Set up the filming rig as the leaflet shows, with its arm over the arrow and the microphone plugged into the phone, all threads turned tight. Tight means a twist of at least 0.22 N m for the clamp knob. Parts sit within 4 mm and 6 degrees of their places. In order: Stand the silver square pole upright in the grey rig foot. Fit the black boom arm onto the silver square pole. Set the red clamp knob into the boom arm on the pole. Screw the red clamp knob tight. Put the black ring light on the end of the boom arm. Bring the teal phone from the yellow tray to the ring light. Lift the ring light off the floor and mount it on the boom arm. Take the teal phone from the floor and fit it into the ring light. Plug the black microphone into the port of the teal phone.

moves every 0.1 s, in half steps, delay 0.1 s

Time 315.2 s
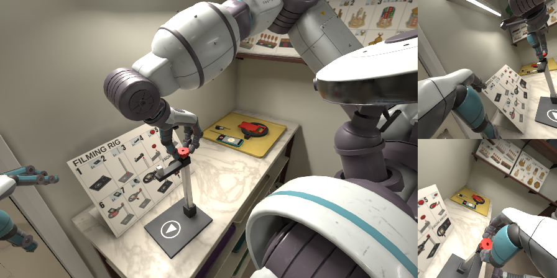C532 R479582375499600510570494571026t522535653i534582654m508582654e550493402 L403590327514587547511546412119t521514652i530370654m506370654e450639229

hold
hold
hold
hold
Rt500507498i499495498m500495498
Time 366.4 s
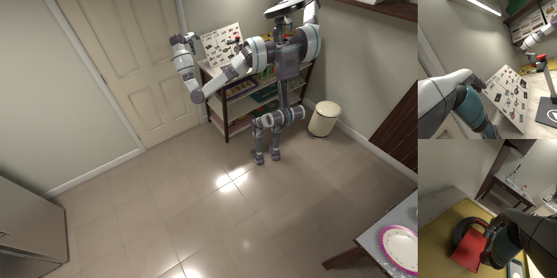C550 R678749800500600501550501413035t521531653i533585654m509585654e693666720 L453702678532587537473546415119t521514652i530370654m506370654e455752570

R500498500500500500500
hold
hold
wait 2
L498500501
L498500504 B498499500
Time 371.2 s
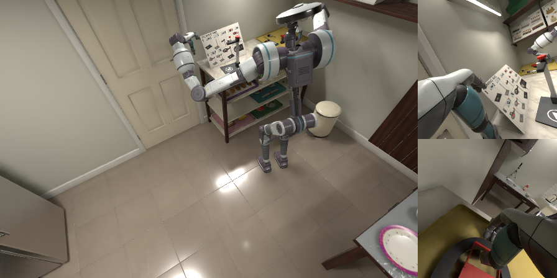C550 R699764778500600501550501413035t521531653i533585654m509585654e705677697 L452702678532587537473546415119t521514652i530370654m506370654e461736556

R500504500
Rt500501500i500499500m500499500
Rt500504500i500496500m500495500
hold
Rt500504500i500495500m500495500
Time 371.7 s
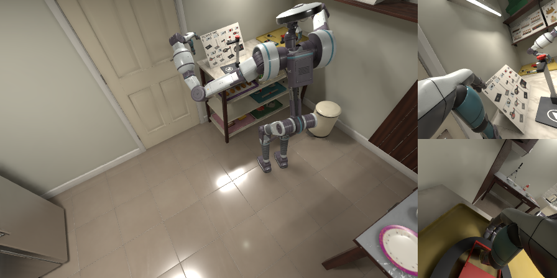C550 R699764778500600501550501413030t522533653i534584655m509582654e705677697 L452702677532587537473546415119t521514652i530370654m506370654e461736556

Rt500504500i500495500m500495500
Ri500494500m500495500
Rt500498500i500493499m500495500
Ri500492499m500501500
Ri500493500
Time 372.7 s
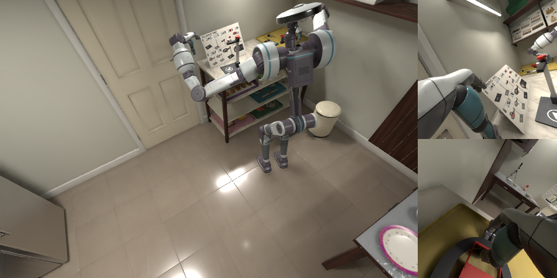C550 R699764778500600501550501413019t521536652i533575654m509576654e705677697 L452702677532587537473546415119t521514652i530370654m506370654e461736556

R500502500t503530490
R500496500i498485495m499485494
R500486500m499485493e500484497
R500472500
R500460500
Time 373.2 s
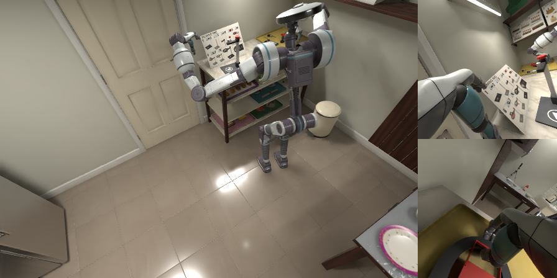C550 R699761778500600501550501413018t522538652i533575654m509576654e705675697 L453702678532587537473546415119t521514652i530370654m506370654e461736556

R500460500
R500466500
R500480500
R500492500
R500498500
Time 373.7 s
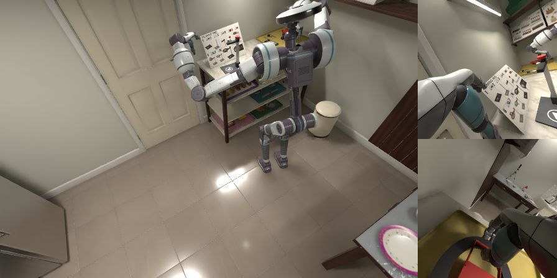C550 R699754778500600501550500413018t522538652i533575654m509576654e706672697 L453702678532587537473546415119t521514652i530370654m506370654e461736556

hold
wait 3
R496490498501492502500
R490478497503482500500
R483462493503468500500e514452488 Le500500500
R476452490502456499500e516440484
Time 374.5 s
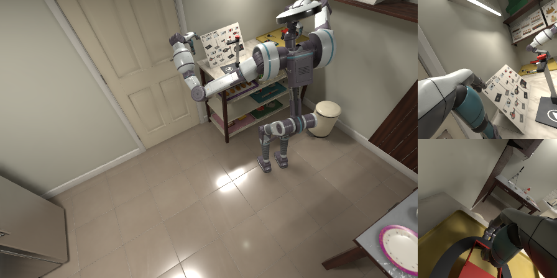C550 R698752778500600502557501418018t522538652i533575654m509576654e708666695 L453702678532587537473546415119t521514652i530370654m506370654e461736556

R471446486502448499500e519432479
R465444485503442500500e526432474
R461444483503438500500
R456442482502438499500
R448442478502440499500
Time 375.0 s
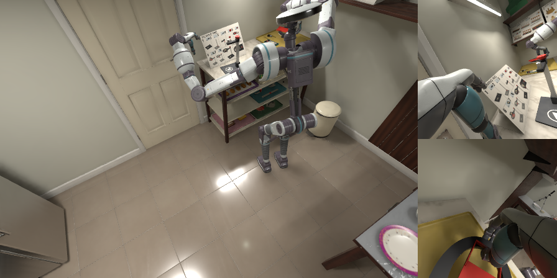C550 R689738774500600503590501457018t522538652i533575654m509576654e715650689 L452702678532587537473546415119t521514652i530370654m506370654e461736556

R440440474500440500500e531466475
R430438471500440500500t502528490m499484493e530468474
R424438468503440500500
R416438464503442500500e517470478
R409436462502442499500e517482483
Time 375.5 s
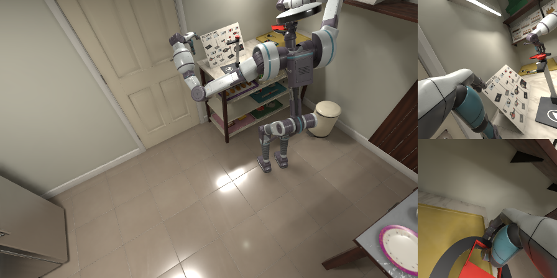C550 R671722767500600504599499511018t522538652i533575654m509576654e721640682 L453702678532587537473546415119t521514652i530370654m506370654e461736556

R403440461500444500500
R402444462500448500500
R401448460500450500500e486468490
R399452459500452500500e480466492
R397452458500452500500e477470495
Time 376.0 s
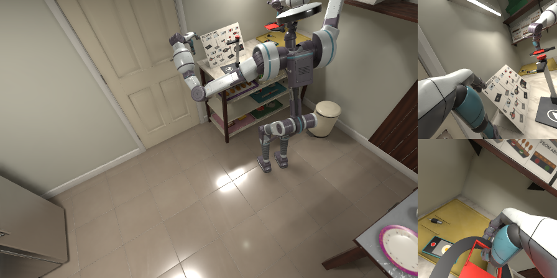C550 R646707756501600505582496557018t521538652i533575654m509576654e718633679 L453702678532587537473546415119t521514652i530370654m506370654e461736556

R395456456500454500500e473472497
R395460456500456500500e477498509
R394460458501456502500e476508515
R395468459500456500500e469500512
R394466458500458500500e459484507
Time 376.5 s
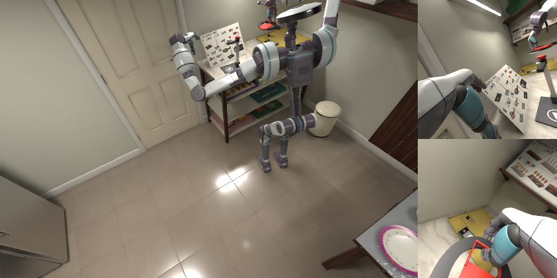C550 R618696744500600507551494586018t521538652i533575654m509576654e710630681 L453702678532587537473546415119t521514652i530370654m506370654e461736556

R393468456500458500500e456484507
R390468456500456500500e453484506
R391474457499456498500e451488508
R391474457498458501500e449488507
R391478457498458501500e447492508
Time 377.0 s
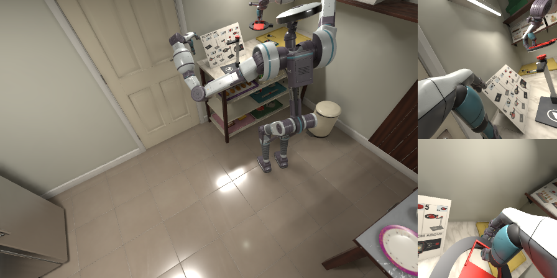C550 R589688732501600508514492599018t521538652i533575654m509576654e697625683 L452702677532587537473546415119t521514652i530370654m506370654e461736556

R390478456500456500500e445496509
R390482456499458498500e441498510
R390484456500462500500e435498509
R388486457500468500500e429498507
R388486457498474501500e419498503
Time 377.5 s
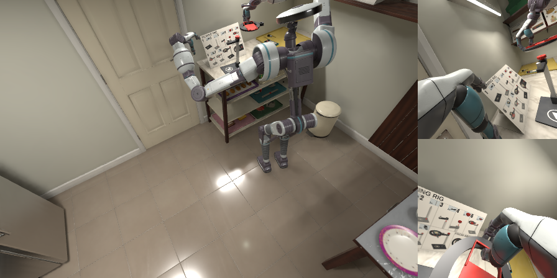C550 R560683720500600509477491597018t521538652i533575654m509576654e680623684 L453702678532587537473546415119t521514652i530370654m506370654e461736556

R388490457498480501500t501528490i498486495m499483492e410498500
R387492455498488501500e403496495
R387498455498494501500e395498491
R387500455e392500486
R389504454e390502480
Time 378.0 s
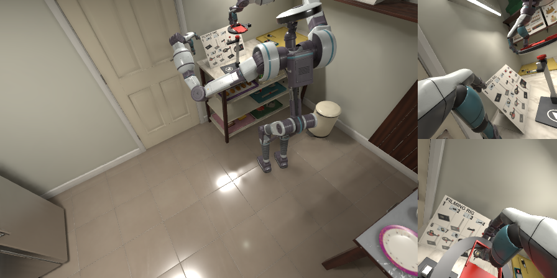C550 R531681708500600508464493593018t521538652i534575654m510576654e653623682 L453702678532587537473545415119t521514652i530370654m506370654e461736556

R392508454e392512479
R393516456e393548495
R397522458e396574505
R408530464e407564497
R423532471
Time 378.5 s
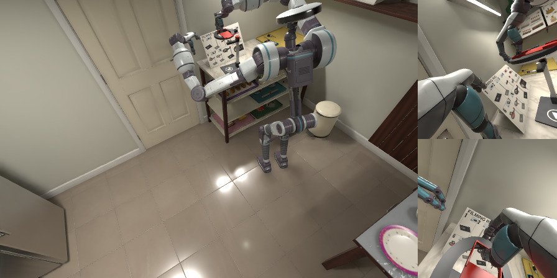C550 R502685696500600508464493593018t521538652i534575654m510576654e625634679 L452702677532587537473545415119t521514652i530370654m506370654e461736556

R447526477
R470516485
R488508494
hold
R501502502500498500500
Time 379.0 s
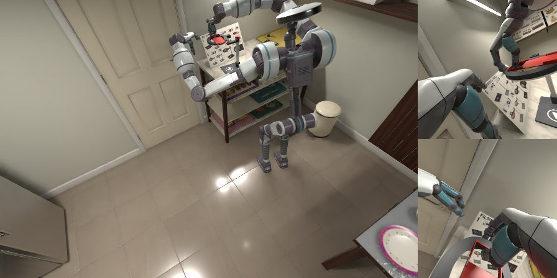C550 R492690692500600508464492593018t521538652i534575654m510576654e617638676 L452702677532587537473546415119t521514652i530370654m506370654e461736556

hold
hold
hold
R502498499
hold
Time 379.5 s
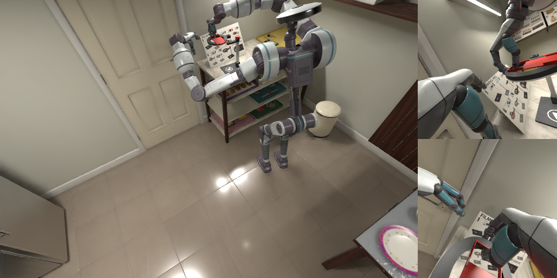C550 R492690692500600509464492593018t521538652i534575654m510576654e617638677 L452702677532587537473546415119t521514652i530370654m506370654e461736556

hold
R500498500
R500500500499500498500
R499502498499502498500
R500506497
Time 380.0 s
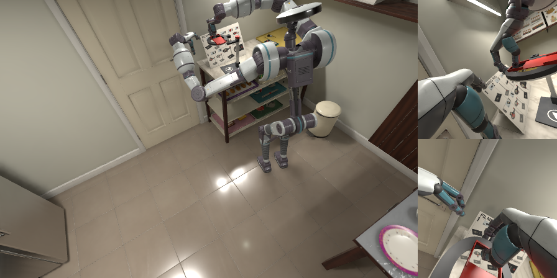C550 R492690692500600508464492593018t521538652i534575654m510576654e617638676 L453702678532587537473546415119t521514652i530370654m506370654e461736556

R500508497500504497500
R500512497t502528490i498487495m498482491
R500514497499502498500e495512503
R500516497499502498500e497524510
R500514500e498528511
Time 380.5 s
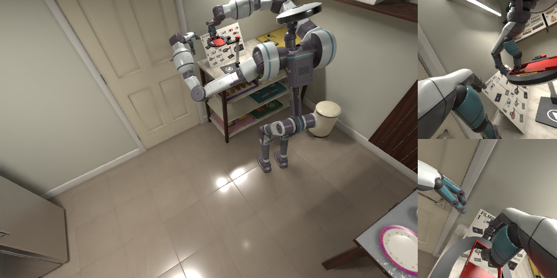C550 R492694691502600509466492594017t521538652i534575654m509576654e616640677 L452702677532587537473546415119t521514652i530370654m506370654e461736556

R500512500e499522508
hold
hold
hold
hold
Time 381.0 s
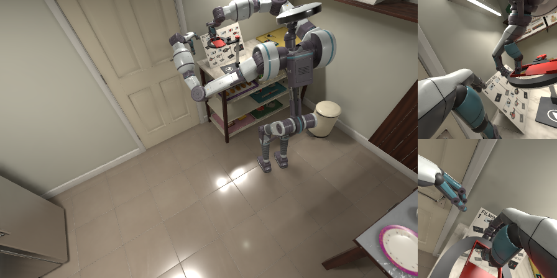C550 R492695691502600509466492594017t521538652i534575654m509576654e615643678 L452702677532587537473546415119t521514652i530370654m506370654e461736556

hold
R500504500
R500510500
R502518499
R502520499
R500518500
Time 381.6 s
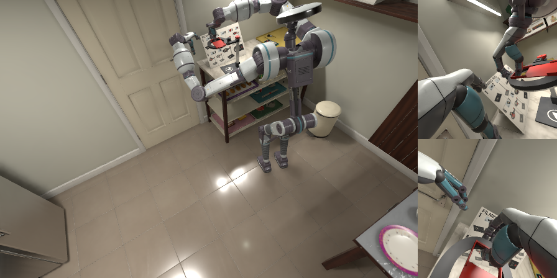C550 R493698691502600509466493594017t521538652i534575654m509576654e615645679 L452702678532587537473546415119t521514652i530370654m506370654e461736556

R500516500t502521493i499491497m499487494
Rt501507498i500497499m500495498
Rt500499500i499500500m500499500
Ri499500500m500499500
R502504503t500499501i499500500m500501500
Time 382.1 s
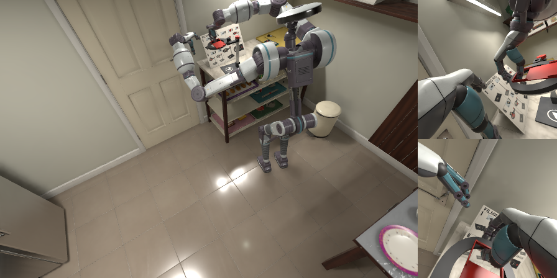C550 R492700691502600508466493594020t521536652i534576654m509577654e615646679 L452702677532587537473546415119t521514652i530370654m506370654e461736556

Rt500499500i500501500
Rt500498500i500503500m500503500
Rt500493500i500509500m500508500
Rt501491500i500509500m500509500
Rt501494500
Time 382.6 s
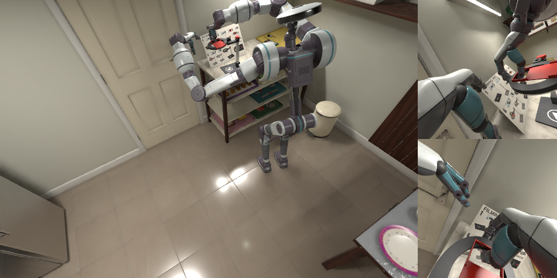C550 R493700691502600508466493594031t521531653i533582654m509582654e615646679 L453702678532587537473546415119t521514652i530370654m506370654e461736556

Rt501499500
Ri500501500
hold
Rt500501501
hold
hold
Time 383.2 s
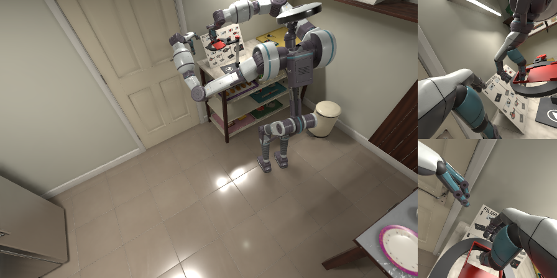C550 R493700691502600508466493594038t522529653i534587654m509587654e615646679 L453702678532587537473546415119t521514652i530370654m506370654e461736556

hold
R500490500
R502478499501500502500t500499500i500502500m500502500
R510460500503504505500t500495500i500505500m500505500
R522450507504508509500t500499500i500501500m500501500e526470501
R536448513508514514500t500496500i500503500m500503500e545466508
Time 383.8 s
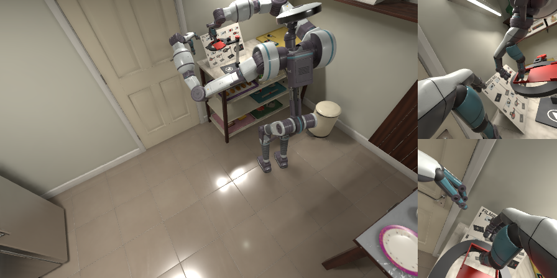C550 R494695692500599510468490594043t521526654i534590655m509590654e618642679 L452702678532587537473546415119t521514652i530370654m506370654e461736556

R552456522509518520500t500494500i500505500m500505500e559472517
R565470530512522524500t500491500i500509500m500509500e572482525
R575482537513524525500t500489500i500511500m500511500e579488528
R585494543513524525500t500489500i500511500m500511500e586492527
R591500546512524524500t500489500i500511500m500511500e591498528
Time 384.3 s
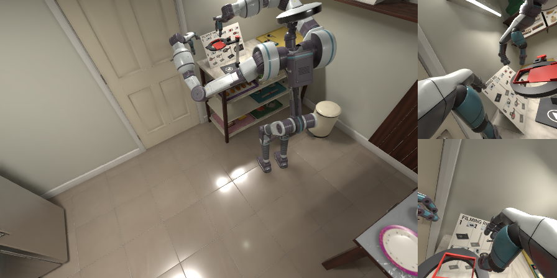C550 R509686699482596522489476597064t521516654i534600655m509600654e637637686 L453702678532587537473546415119t521514652i530370654m506370654e461736556

R599508550511524522500m500507500e589508528
R601512553510522517500e588508523
R601520556506520513500e586512520
R597522557505518507500e580514516
R595526555501518502500e575514513
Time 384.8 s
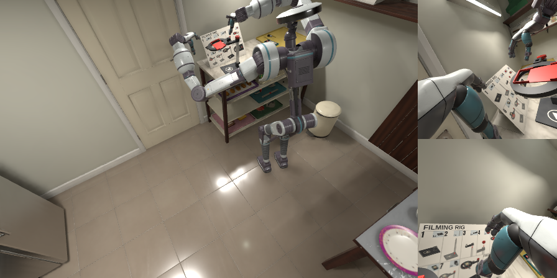C550 R535688714471589535513468594082t521507654i534609655m509609654e661640692 L453702678532587537473546415119t521514652i530370654m506370654e461736556

R595528555499518498500e573514510
R595530555499516498500e573514507
R595530558499516498500e573520507
R594532556499516498500e572522505
R594536556499516498500e570522502
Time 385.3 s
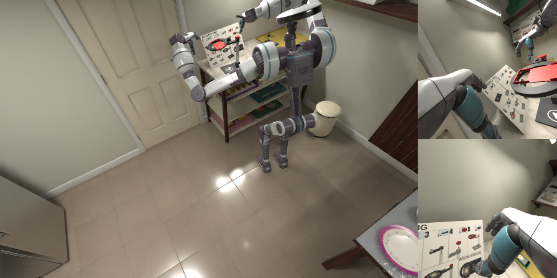C550 R560695729475589539527468591082t521507654i534609655m509609654e681645694 L452702677532587537473546415119t521514652i530370654m506370654e461736556

R593540554499516498500e570520499
R593538554500516500500e568526499
R591538553500516500500e564526496
R591542553500516500500e560524494
R591546553499516498500e560530494
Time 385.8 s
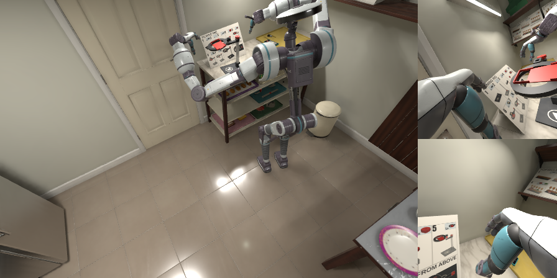C550 R585706744481589541539469586082t521507654i534609655m509609654e699651694 L453702678532587537473546415119t521514652i530370654m506370654e461736556

R590546554500516500500e559530493
R589550552500516500500e553528492
R587548553500516500500e550530491
R586550552497518500500e541530493
R586554552492520499500e537530493
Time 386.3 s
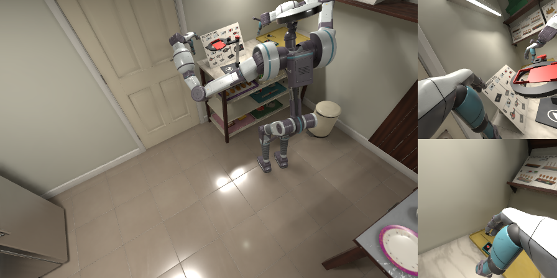C550 R608718758487590542552470580082t521507654i534609655m509609654e713659692 L453702677532587537473546415119t521514652i530370654m506370654e461736556

R584554553486520498500e528526495
R581558553479522498500e520528498
R575556550475522496500e508524501
R570558546472524495500e495522506
R560554543470524496500e485520510
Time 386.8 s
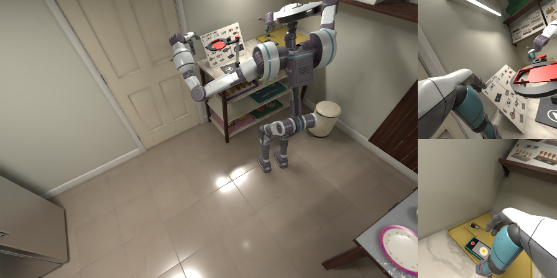C550 R630734771496596528566482573082t521507654i534609655m509609654e717666692 L453702678532587537473546415119t521514652i530370654m506370654e461736556

R551552537470524496500e479524512
R541548530473522497500e475522513
R535544525478520496500e475524513
R524534517484514499500e478516511
R517526510490508497500
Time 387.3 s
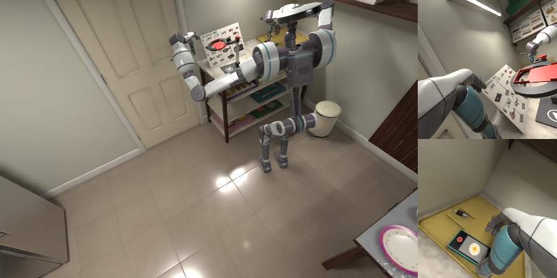C550 R642747779501600504579497561082t521507654i534609655m509609654e711673695 L453703678532587537473545415119t521514652i530370654m506370654e460737556

R507504507497504500500
hold
hold
hold
hold
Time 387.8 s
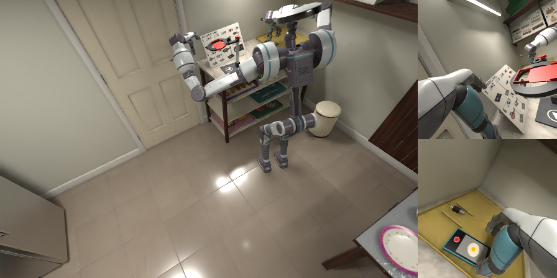C550 R644749780501600501581498559082t521507654i534609655m509609654e711673695 L453702678532587537473546415119t521514652i530370654m506370654e461736556

R496504488500494500500
R495506472500488500500
R492510451498482501500
R489514436498476501500
R487516426498472501500e545494480
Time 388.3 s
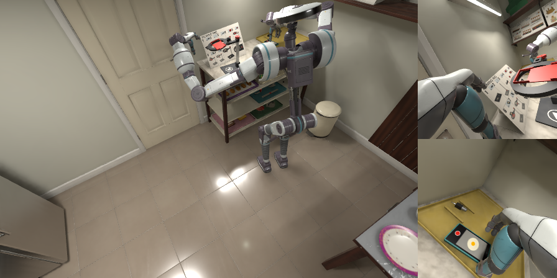C550 R642751772501600500575499567082t521507654i534609655m509609654e717673693 L452702678532587537473546415119t521514652i530370654m506370654e461736556

R486518424497472502500
R484516426498472504500
R486518429498472504500
R488520442498476501500e531506485
R493526459498484501500e520504491
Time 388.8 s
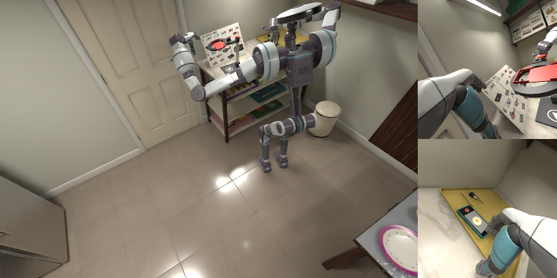C550 R639755753500600500555500584082t521507654i534609655m509609654e728674688 L452702678532587537473546415119t521514652i530370654m506370654e460736556

R497530478498492501500e509506496
R501528494
R501526502
R503522500
R507508507
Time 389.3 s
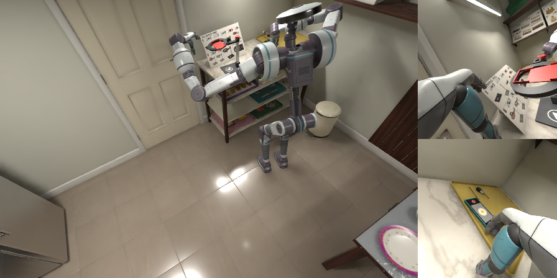C550 R638763749500600499550501586082t521507654i534609655m509609654e729676688 L453702678532587537473546415119t521514652i530370654m506370654e461736556

R514502512
R520500518
R525500521
R526500523
R525500524
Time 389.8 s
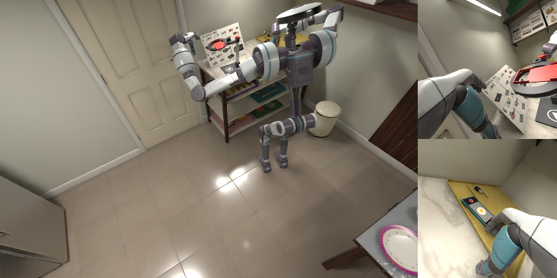C550 R643763753500600499550501586081t521507654i533608655m509609654e732677687 L453702677532587537473546415119t521514652i530370654m506370654e461736556

R522500521e508494494
R517500517i500502500
R509492509
R503486500
R496472505
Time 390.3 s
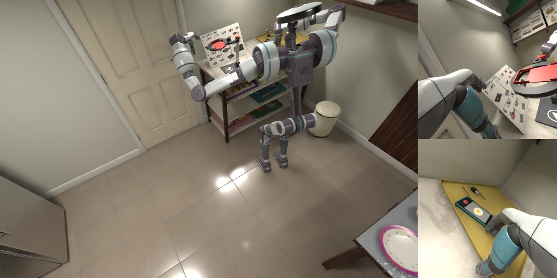C550 R647762757500600499550501586082t521507654i533609655m509609654e733676685 L453702678532587537473546415119t521514652i530370654m506370654e461736556

R495466513500502500500
R496468532500504500500i500499500
R498474553499506498500e473486514
R500482569499508498500e461488521
R500486576502510499500e461496521
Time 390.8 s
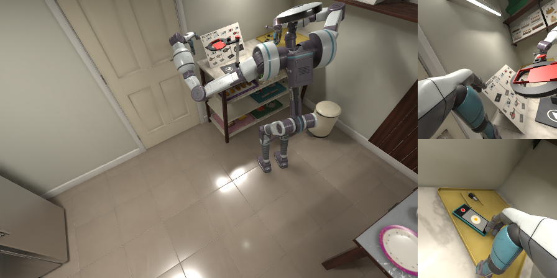C550 R646755765500600499553501585082t521507654i533609655m509609654e728673688 L453702677532587537473546415119t521514652i530370654m506370654e461736556

R500486579502510499500e455498522
R502488575502510499500
R500486566503508498500
R501494550503506498500
R500494532
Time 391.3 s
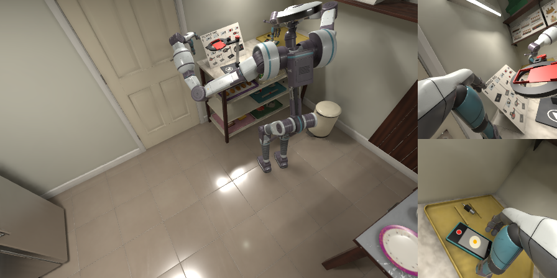C550 R646751784501600499560500580082t521507654i533609655m509609654e717674693 L453702678532587537473546415119t521514652i530370654m506370654e461736556

R500498514
hold
hold
hold
hold
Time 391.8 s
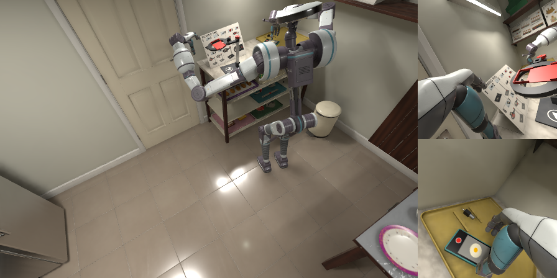C550 R646751787501600500561499579082t521507654i533609655m509609654e716674693 L453702677532587537473546415119t521514652i530370654m506370654e461736556

hold
R493510505
R486522508498500501500
R478538511497498500500e470514514
R478546513e474518511
R483544510500498500500e481522508
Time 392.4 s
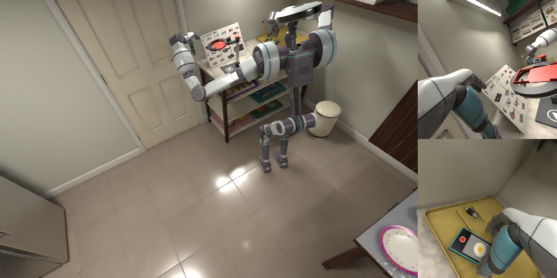C550 R643757789501600499560500580082t521507654i533609655m509609654e711677696 L453702677532587537473546415119t521514652i530370654m506370654e461736556

R493536505e492518503
R500524500e494506502
R502522496e498508501
R500510500
hold
